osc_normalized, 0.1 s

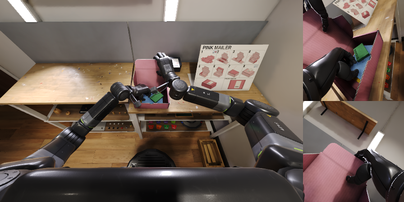R 572 -31 221, 78 27 -56, 53 18 83, 58, tips 15 10 124, 21 84 125, 4 84 125, -12 84 122, -28 86 109. L 473 34 47, 15 -15 -98, -67 71 -21, 20, tips 15 -29 124, 21 -64 126, 4 -64 125, -12 -65 122, -27 -67 109. Base. Head 0 54. Camera 77 -1 587, 56 0 -83, 0 -100 0

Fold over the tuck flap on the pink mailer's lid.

[0.043, -0.002, -0.022, 0.003, -0.009, 0.002, -0.22, 0.000, 0.000, 0.000, 0.000, 0.000, 0.000, 0.000, 0.000, 0.000, 0.000, 0.000, 0.000, 0.000, 0.000, 0.000, -0.002, 0.000, 0.001, 0.000, 0.000, 0.000, 0.33, 0.000, 0.000, 0.000, 0.000, 0.000, 0.000, 0.000, 0.000, 0.000, 0.000, 0.000, 0.000, 0.000, 0.000, 0.000, 0.000, 0.000, 0.000, 0.000, 0.000]
